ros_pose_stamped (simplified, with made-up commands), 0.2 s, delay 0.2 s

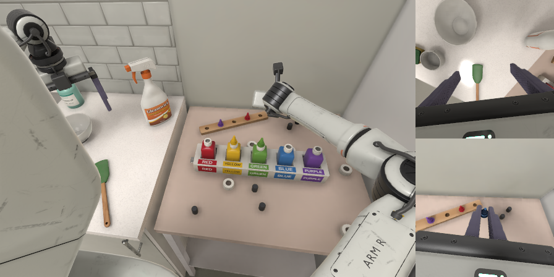R 716 -320 1013, 71 -11 -69, -15 -99 0, 17. L 537 262 1098, 0 0 -100, 64 -77 0, 128. Base. Camera 98 -192 1538, 64 12 -76, 12 -99 -6
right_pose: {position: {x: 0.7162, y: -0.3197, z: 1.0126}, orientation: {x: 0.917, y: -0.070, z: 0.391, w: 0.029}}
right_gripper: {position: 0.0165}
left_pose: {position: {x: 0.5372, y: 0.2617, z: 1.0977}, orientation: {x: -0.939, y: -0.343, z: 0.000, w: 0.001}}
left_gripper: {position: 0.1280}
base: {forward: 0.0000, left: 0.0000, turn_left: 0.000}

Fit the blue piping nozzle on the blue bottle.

right_pose: {position: {x: 0.6278, y: -0.3446, z: 1.0138}, orientation: {x: 0.915, y: -0.103, z: 0.388, w: 0.043}}
right_gripper: {position: 0.0105}
left_pose: {position: {x: 0.5369, y: 0.2615, z: 1.0980}, orientation: {x: -0.939, y: -0.343, z: -0.001, w: 0.001}}
base: {forward: -0.0001, left: 0.0000, turn_left: 0.000}
